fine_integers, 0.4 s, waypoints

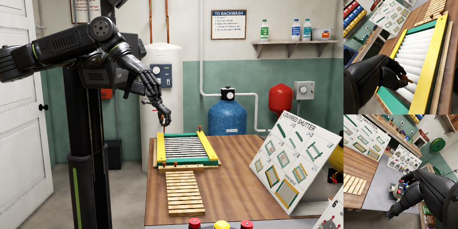R 399 -441 413, 0 0 -100, 100 0 0, 81, tips 13 -10 103, 18 89 104, 3 90 105, -11 90 102, -24 88 86. L 170 330 128, 0 -1 -100, -97 24 0, 10, tips 13 -27 105, 20 -50 105, 5 -51 105, -8 -36 47, -18 -35 43. Base. Camera 747 -1185 539, -32 92 -21, 94 33 -2
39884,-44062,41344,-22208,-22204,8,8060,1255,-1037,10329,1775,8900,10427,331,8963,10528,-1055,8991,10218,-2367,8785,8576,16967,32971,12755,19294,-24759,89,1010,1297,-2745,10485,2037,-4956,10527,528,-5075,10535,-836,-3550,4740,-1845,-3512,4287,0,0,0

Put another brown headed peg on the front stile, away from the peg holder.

39888,-43980,41371,-22208,-22203,28,8060,1252,-1034,10329,1776,8898,10428,330,8961,10529,-1056,8989,10218,-2367,8783,8577,11234,41091,12148,20618,-23753,88,0,1450,-4059,10078,1935,-4328,10358,482,-4456,10261,-845,-3522,4757,-1817,-3514,4281,11,-5,1
